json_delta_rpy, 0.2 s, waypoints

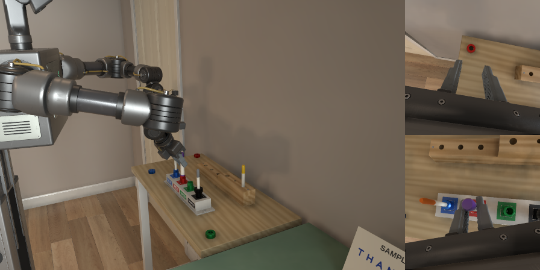R 541 0 120, 51 28 -82, 48 -87 0, 14. L 598 351 175, 55 10 -83, 17 -99 0, 36. Base. Camera 326 -1184 582, 23 93 -28, 97 -25 -2

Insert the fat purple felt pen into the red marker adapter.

{"right": {"position": {"x": 0.2, "y": 0.1, "z": -14.2}, "rotation": {"roll": 0.1, "pitch": 0.0, "yaw": 0.0}, "grip": 0.10}, "left": {"position": {"x": 0.1, "y": 0.1, "z": 0.0}}, "base": {"forward": 0.1, "left": 0.0, "turn_left": 0.0}}
